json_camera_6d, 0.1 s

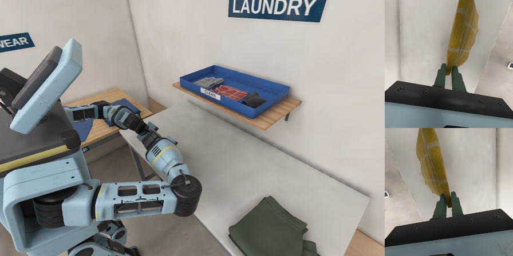R -89 134 979, 39 39 83, 61 -79 9, 12. L -189 74 1071, 53 50 69, -62 78 -9, 15. Base. Camera 860, -6 -80 -59
{"right": {"position": [-0.089, 0.134, 0.979], "rotation": [-0.693, -0.472, 0.545, 0.606, -0.791, 0.086], "gripper": 0.012}, "left": {"position": [-0.189, 0.074, 1.071], "rotation": [0.582, 0.377, -0.721, -0.620, 0.779, -0.093], "gripper": 0.015}, "base": [0.000, 0.000, 0.000]}

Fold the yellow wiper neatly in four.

{"right": {"position": [-0.089, 0.135, 0.980], "rotation": [-0.693, -0.472, 0.545, 0.606, -0.791, 0.086], "gripper": 0.006}, "left": {"position": [-0.189, 0.074, 1.071], "rotation": [0.582, 0.377, -0.721, -0.620, 0.779, -0.092], "gripper": 0.007}, "base": [0.000, 0.000, 0.000]}
